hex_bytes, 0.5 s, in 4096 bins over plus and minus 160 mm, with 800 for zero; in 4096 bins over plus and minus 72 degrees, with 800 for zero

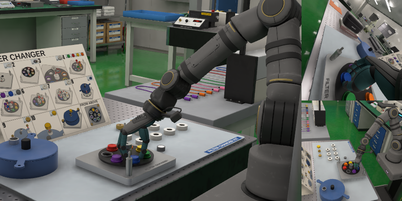R -27 477 1229, 0 100 1, -99 1 -14, 21, tips 13 19 105, 21 54 105, 5 52 105. Base. Camera 537, 1 26 97, 100 -4 0

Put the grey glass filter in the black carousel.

7EF7FF71180080080091F8007D08048028658027FF8887FE800800800
